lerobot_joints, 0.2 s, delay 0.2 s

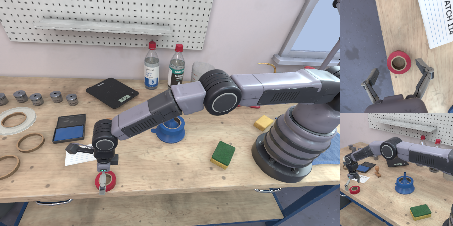R joints -38 84 36 0 50 0, 517 403 43, 14 11 -98, 61 -79 0, 86. Camera 251 580 590, 27 -68 -68, -89 -44 9
{"j1.pos": -37.9, "j2.pos": 83.6, "j3.pos": 35.9, "j4.pos": 0.2, "j5.pos": 50.2, "j6.pos": 0.0, "grip.pos": 94}

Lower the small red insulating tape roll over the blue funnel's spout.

{"j1.pos": -37.7, "j2.pos": 85.0, "j3.pos": 34.9, "j4.pos": 0.3, "j5.pos": 49.7, "j6.pos": -0.2, "grip.pos": 94}
